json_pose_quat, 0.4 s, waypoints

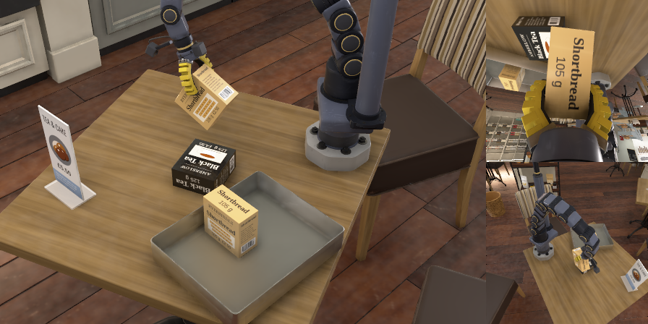R 336 27 962, -35 18 -92, -46 -89 0, 54. Camera 194 1267 1776, 3 -76 -65, -100 -4 1
{"arm": {"position": [0.336, 0.027, 0.962], "rotation": [0.047, -0.951, 0.231, 0.198], "gripper": 0.054}}

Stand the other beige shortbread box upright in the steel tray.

{"arm": {"position": [0.363, 0.155, 0.992], "rotation": [-0.005, -0.953, 0.301, -0.031], "gripper": 0.045}}
